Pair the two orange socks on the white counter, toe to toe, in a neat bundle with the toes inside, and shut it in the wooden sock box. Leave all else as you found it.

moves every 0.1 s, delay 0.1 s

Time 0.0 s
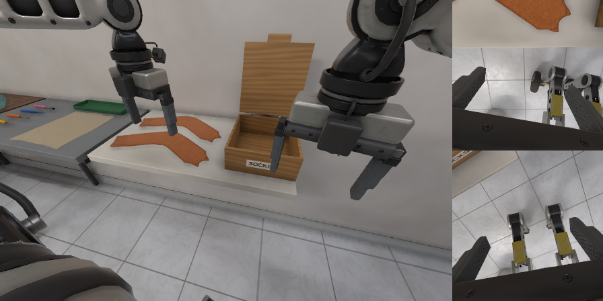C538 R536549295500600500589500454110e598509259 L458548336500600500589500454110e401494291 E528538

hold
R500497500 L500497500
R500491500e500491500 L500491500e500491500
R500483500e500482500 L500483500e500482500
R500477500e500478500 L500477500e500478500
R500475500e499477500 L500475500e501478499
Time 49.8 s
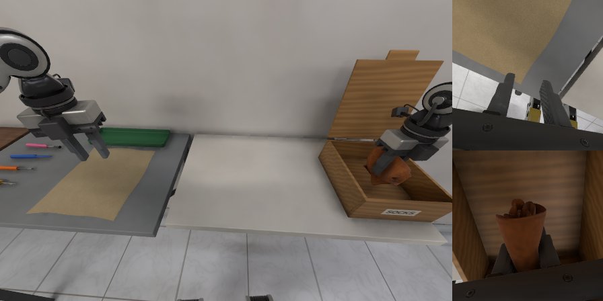C542 R612589326500600500600500505023e629531256 L423567318500600500598500520036e381532263 E498542

R500528500
R500522500
R500517500500501500500
R500509500
hold
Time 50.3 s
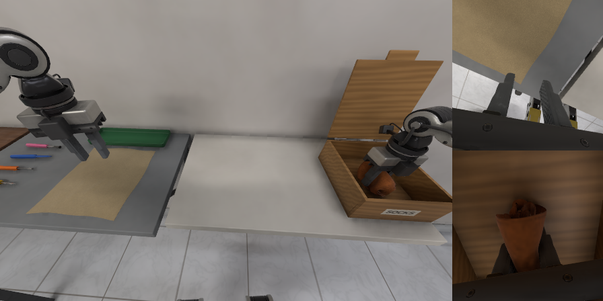C542 R612601326500600500600500504023e628533257 L423567319500600500598500520036e381532263 E498542

hold
R500500500
hold
hold
hold
R500500500
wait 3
R500501500500500500540
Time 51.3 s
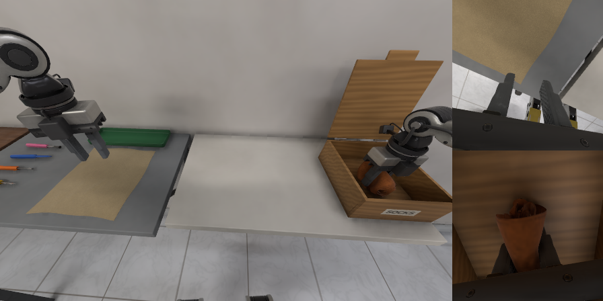C542 R612601326500600500600500504023e628533257 L423567318500600500598500520036e381532263 E498542

R500501500500500500540
R500502500500500500540
R500501501500500500530
hold
R500500500
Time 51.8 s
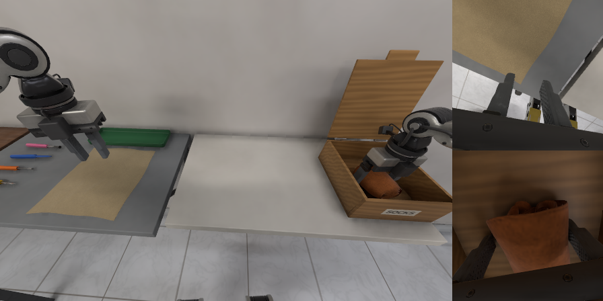C542 R612602326500600500600500505094e628533257 L423567318500600500598500520036e381532263 E498542

R500500500
R500499500
R500498500
R500487500
R500472500
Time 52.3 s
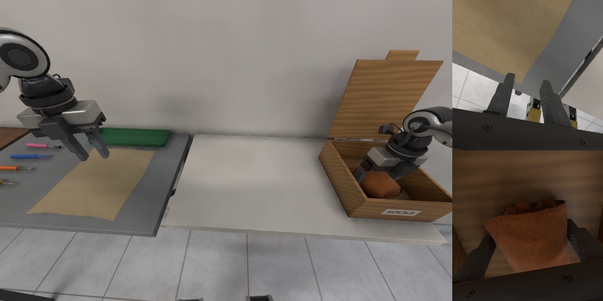C542 R611601325500600500600500505094e628533257 L423567318500600500598500520036e381532263 E498542

R500459501
R500451501501500500500
R500447502505501500500
R500446503510501500500
R500446504513501500500
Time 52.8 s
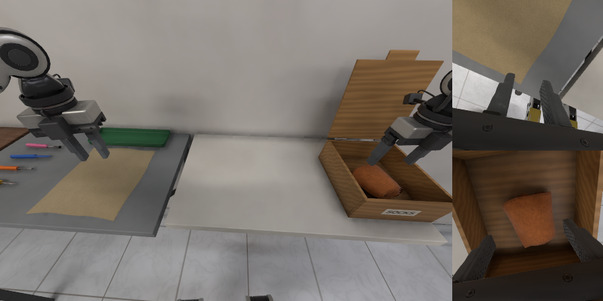C542 R612575326500600506600500504094e629530254 L423567318500600500598500520036e381532263 E498542

R500446505515502500500
R501446506516502500500
R501446508516502500500
R501446512516502500500
R500447516516502499500
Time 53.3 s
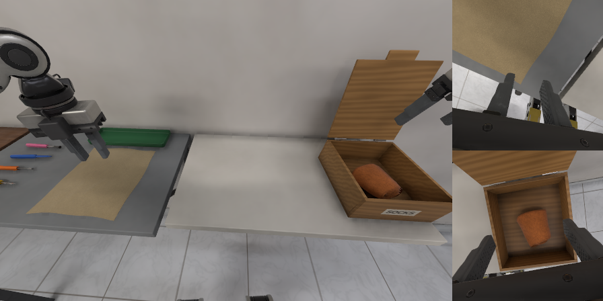C542 R612545330501594535600499500094e630527249 L423567318500600500598500520036e381532263 E498542

R501450523517502499500
R502455532517502500500e495490515
R503463541517502500500e494490518
R503471548517502500500e492492522
R503481547513502500500e491494522
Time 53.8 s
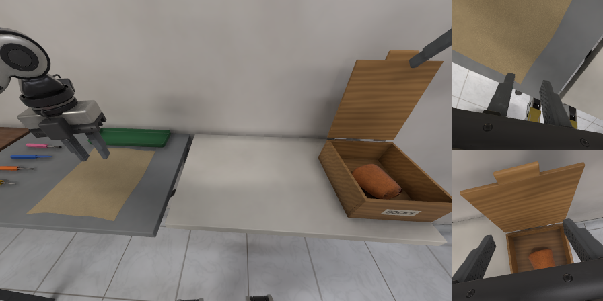C542 R613521347503578562600500496094e628522257 L423568319500600500598500520036e381532263 E498542

R502488540508501500500
R501494526504500499500
R501499511
hold
hold
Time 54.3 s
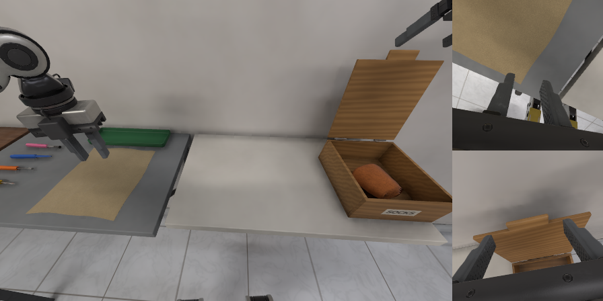C542 R613515361504571570600500495094e624519266 L423567318500600500598500520036e381532263 E498542

hold
hold
R501509509
R501516517
R500517519501500500500
R501514514
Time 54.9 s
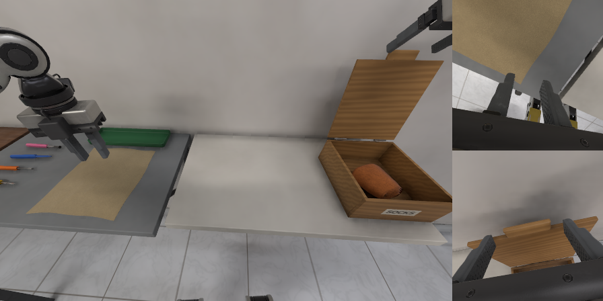C542 R614520366504571570600499495094e623520268 L423567318500600500598500520036e381532263 E498542

R501508507
hold
hold
R499500500500500500470
hold
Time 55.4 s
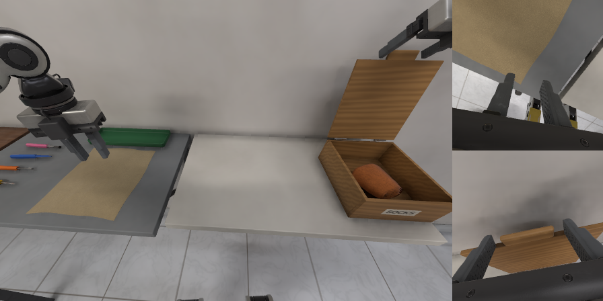C542 R614523369504571571600500495093e623521269 L423567318500600500598500520036e381532263 E498542

R500500500
hold
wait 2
R500498488498500501500
R499497474496500501500
R498498462494500500500
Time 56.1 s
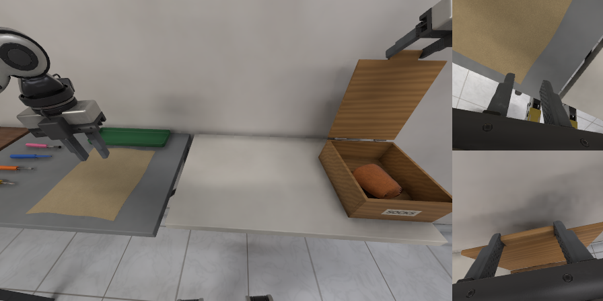C542 R614522365504572570600500495070e623521268 L423567318500600500598500520036e381532263 E498542

R498501456493500500500
R498505452493499501500
R498509449492500501500
R498514449491500500500
R498518451492500501500
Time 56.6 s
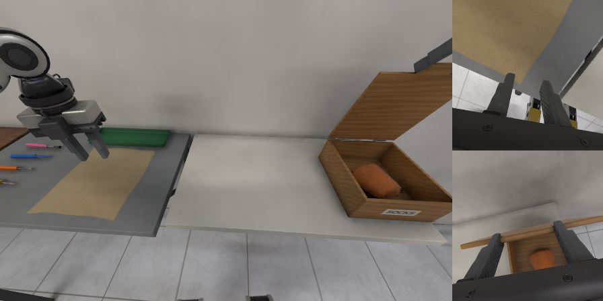C542 R612525340503579561600500495070e629523254 L423567318500600500598500520036e381532263 E498542

R498523453492500501500
R498528454491500500500
R498532457491500500500
R498535460492500501500
R499539464492500501504e497510464 Le501500500
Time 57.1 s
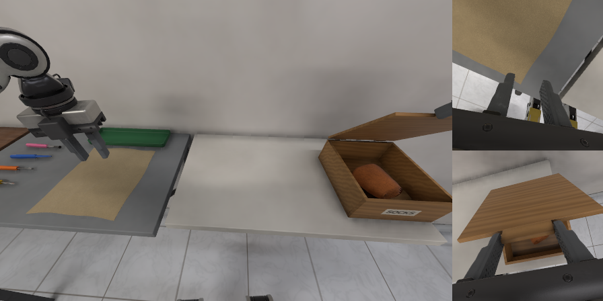C542 R611539315503587549600500495070e632528233 L423567319500600500598500520036e381532263 E498542

R499542467491500500500
R499544472492500500500
R499546476492500501500
R500546481492500501500e494502479
R500545485492500500500e496502486
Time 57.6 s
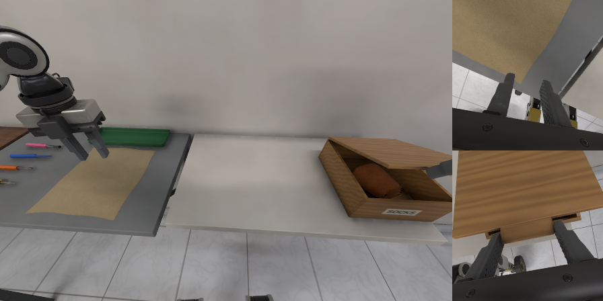C542 R610562299502593537600500495070e630531214 L423567319500600500598500520036e381532263 E498542

R500540490494500500500
R500533494495500500500
R500524496495500500500
R500517498
R500509499498500500500
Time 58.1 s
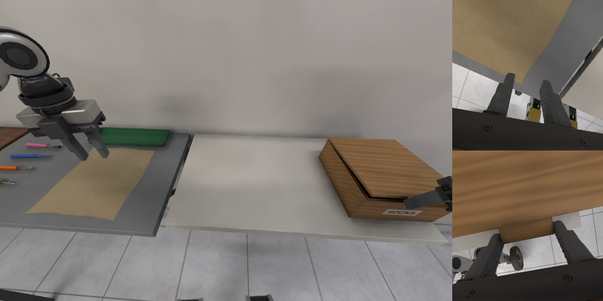C542 R610580295502596528600500495070e628530210 L423567318500600500598500520036e381532263 E498542

hold
hold
hold
R500501499
R500502499
R500503499499500500500
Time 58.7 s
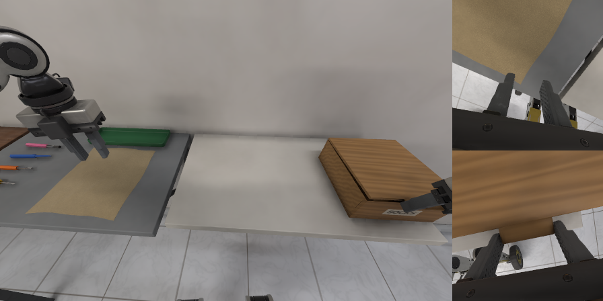C542 R610582295502596527600500495070e629530210 L423567318500600500598500520036e381532263 E498542

R500503499
R500503499
R500503499
R500503499
R500503499498500500500
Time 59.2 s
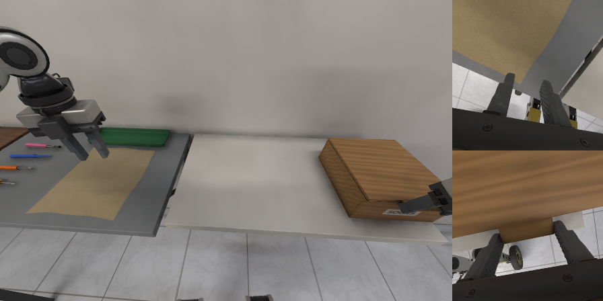C542 R610583295502596527600500495070e629530210 L423567318500600500598500520036e381532263 E498542

R500505499
R500500500500500500500
hold
hold
hold
hold
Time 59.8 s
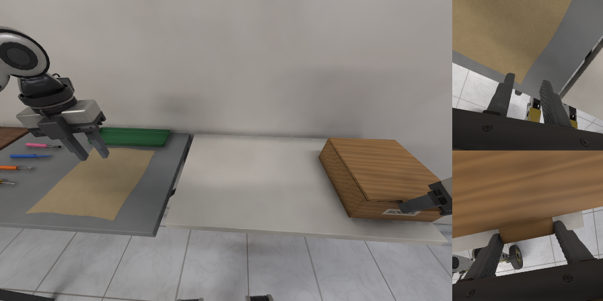C542 R610583295502596527600500495070e629530211 L423567318500600500598500520036e381532263 E498542

hold
R500500499499500500524
hold
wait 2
R500494500
R500480498
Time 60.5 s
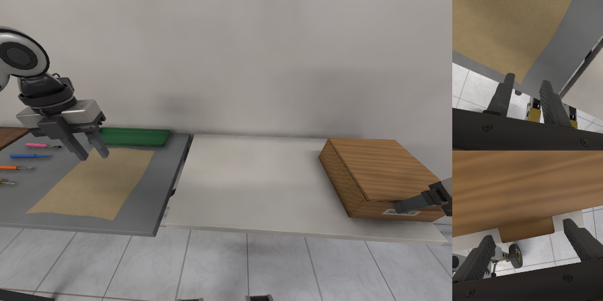C542 R610583295502597526600500495094e629530211 L423567318500600500598500520036e381532263 E498542

R500468493
R499460486
R499461482e496505491
R499469480e496508490
R499479484e497505491
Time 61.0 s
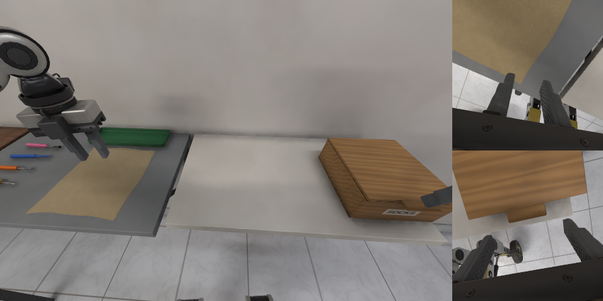C542 R610567289502597526600500495094e628531207 L423567319500600500598500520036e381532263 E498542

R499491492
hold
hold
hold
R500500500
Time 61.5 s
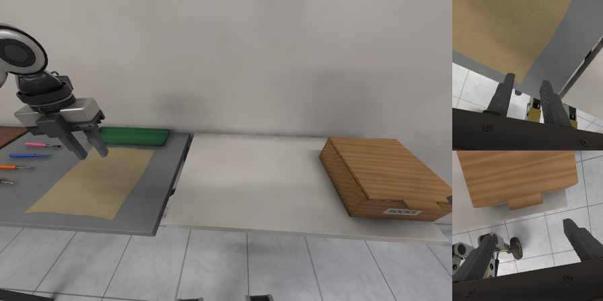C542 R609560285502597526600500495094e627531205 L423566318500600500598500520036e381531263 E498542

hold
hold
hold
hold
hold
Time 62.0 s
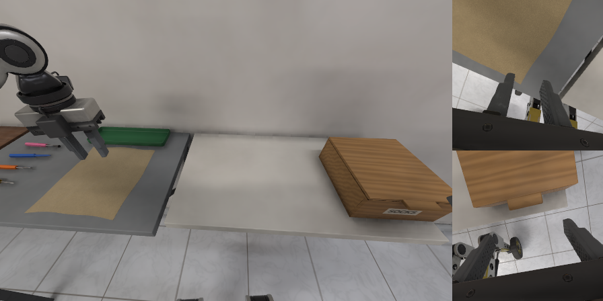C542 R610560285501597526600500495094e627531205 L423566318500600500598500520036e381531263 E498542

hold
hold
hold
hold
hold
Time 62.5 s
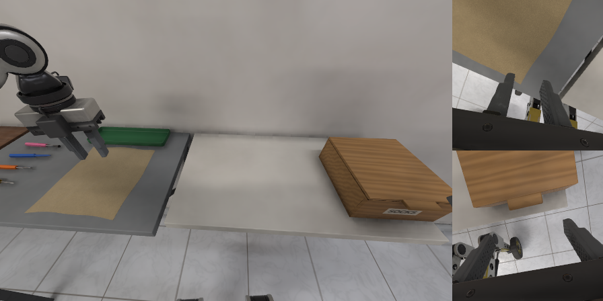C542 R610560285501597526600500495094e627531205 L423566318500600500598500520036e381531263 E498542

done
